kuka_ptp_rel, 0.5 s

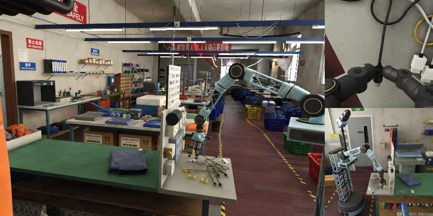R joints 5 63 2 87 -15 28 -78, 801 -69 65, 4 -10 -99, 5 99 -9, 8, tips 0 -17 175, 30 95 177, 0 15 177, -30 95 176. Torso joints 711. Base. Camera 139 1655 702, 50 -85 -15, -86 -51 3

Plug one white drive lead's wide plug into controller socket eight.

PTP_REL {A1 -0.80, A2 0.08, A3 -7.97, A4 1.15, A5 14.31, A6 2.60, A7 27.00}
GRIP(0.0)
